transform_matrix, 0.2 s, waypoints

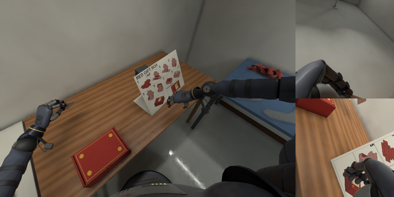R 491 -246 908, 17 -2 -98, 28 96 3, 75, tips 15 2 124, 21 92 126, 4 92 125, -13 93 122, -28 94 107. L 534 368 989, 80 -40 -44, -39 20 -90, 0, tips 12 -43 123, 21 -50 124, 4 -52 125, -12 -49 122, -28 -49 109. Base. Head -9 52. Camera 125 -10 1487, 61 -9 -78, -15 -99 0
right matrix: -0.943 0.283 0.175 0.491 0.284 0.959 -0.019 -0.246 -0.173 0.032 -0.984 0.908; gripper: 0.075; thumb: 0.015 0.002 0.124; index: 0.021 0.092 0.126; middle: 0.004 0.092 0.125; ring: -0.013 0.093 0.122; little: -0.028 0.094 0.107
left matrix: -0.445 -0.393 0.804 0.534 -0.895 0.196 -0.400 0.368 -0.001 -0.898 -0.440 0.989; gripper: 0.000; thumb: 0.012 -0.043 0.123; index: 0.021 -0.050 0.124; middle: 0.004 -0.052 0.125; ring: -0.012 -0.049 0.122; little: -0.028 -0.049 0.109
base: 0.000 0.000 0.000
head: -0.150 0.901

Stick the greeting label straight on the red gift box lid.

right matrix: -0.943 0.283 0.175 0.491 0.284 0.959 -0.018 -0.247 -0.173 0.033 -0.984 0.908; index: 0.021 0.092 0.125; little: -0.028 0.094 0.108
left matrix: -0.441 -0.394 0.806 0.533 -0.897 0.195 -0.396 0.367 -0.001 -0.898 -0.440 0.989; thumb: 0.015 -0.046 0.122; index: 0.021 -0.049 0.124; middle: 0.004 -0.051 0.125
base: -0.039 -0.002 0.125
head: -0.147 0.901
